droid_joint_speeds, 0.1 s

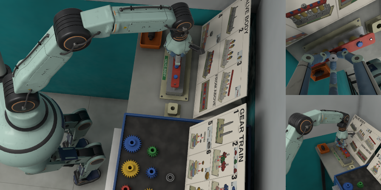R joints 9 25 73 1 72 168, 544 -81 109, 0 0 -100, -100 -6 0, 20, tips 0 -18 146, 15 9 146, -16 9 146. Torso joints 203. Base. Camera 170 -748 1458, 13 39 -91, 92 -40 -4

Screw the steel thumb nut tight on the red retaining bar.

[0.00, 0.00, 0.00, 0.00, 0.00, 0.00, 0.82, 0.000, -0.028, 0.001, 0.018, 0.015, 0.001, -0.023, 0.012, 0.001, 0.000, 0.000, 0.000, 0.00]
